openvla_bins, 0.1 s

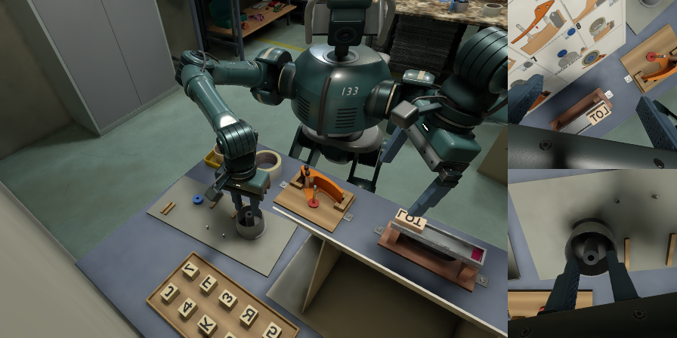R -17 92 729, 8 71 70, -91 -24 35, 32. L 244 19 505, -19 71 68, -6 -70 71, 110. Base. Camera 1513, -7 -71 -70

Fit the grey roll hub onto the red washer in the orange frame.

130 133 134 128 128 128 75 128 128 128 128 128 128 255 128 128 128
